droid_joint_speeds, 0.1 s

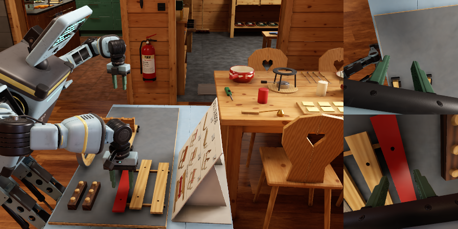R joints 143 57 -122 102 -80 76 -49, 511 -344 54, -1 0 -100, -100 1 1, 50. L joints 142 73 -93 128 106 -100 -54, 382 326 168, 0 -1 -100, 94 -34 0, 44. Torso joints 358. Base. Camera 746 -1314 777, -5 91 -42, 100 5 -1

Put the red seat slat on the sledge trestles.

[-0.12, 0.01, -0.02, 0.02, -0.09, -0.11, 0.04, 0.54, 0.00, 0.00, 0.00, 0.00, 0.00, 0.00, 0.00, 0.60, 0.000, 0.000, 0.000, 0.00]
